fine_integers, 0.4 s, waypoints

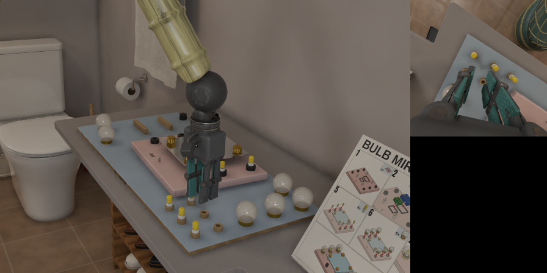R 547 -595 106, 0 0 -100, -6 100 0, 26. Camera -125 -1363 652, 61 70 -38, 76 -65 4
54664,-59467,10580,-929,31394,22,2638

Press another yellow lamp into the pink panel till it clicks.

51080,-62112,8734,-39,31426,27,2638
